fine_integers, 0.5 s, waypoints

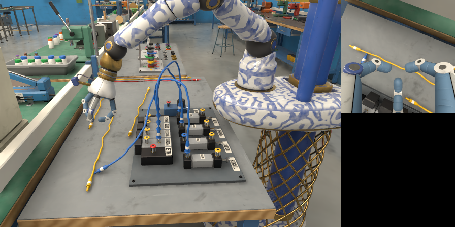R 671 182 917, 36 24 -90, -7 -96 -28, 29, tips 0 -23 133, 20 11 132, -19 11 132. Base. Camera 444 928 1309, -4 -89 -45, -100 5 -1
67127,18189,91685,-28241,1745,-5087,2900,0,-2261,13264,1970,1106,13236,-1946,1091,13242,0,0,0

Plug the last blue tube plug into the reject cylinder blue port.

68587,24659,87982,-24759,10002,-4056,2877,0,-2254,13264,1976,1116,13229,-1915,1066,13199,-4,10,2
